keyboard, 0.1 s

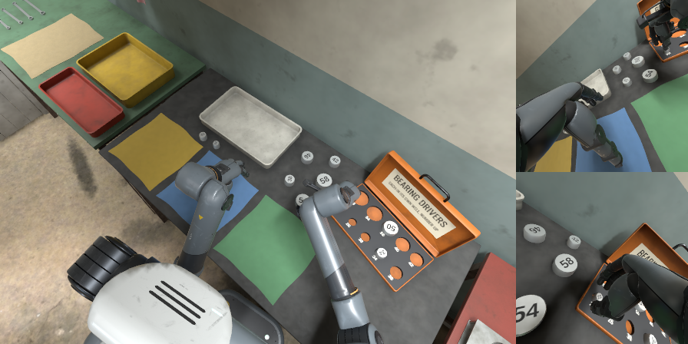R 267 902 387, 1 100 1, 77 -2 63, 32, tips 17 23 123, 26 71 124, 6 71 124, -13 41 63. L -75 804 390, 0 100 0, -54 0 -84, 96, tips 17 13 122, 29 -106 123, 6 -107 125, -18 -107 121. Base. Camera 977, 0 88 48, 100 0 0

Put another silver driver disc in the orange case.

R> a16 r1 w3 q2 z7 index 0 1 0 middle 0 2 0 ring 0 0 1
